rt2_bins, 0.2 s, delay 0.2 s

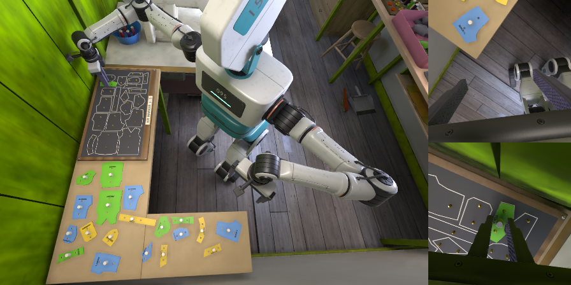R 334 -622 37, 0 0 -100, -51 -86 0, 26. L 300 280 200, 0 0 -100, 0 -100 0, 128. Base. Camera 538 252 958, -35 -21 -91, -67 73 9

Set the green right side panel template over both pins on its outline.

0 128 129 135 128 128 128 203 128 128 128 128 128 128 0 128 128 128
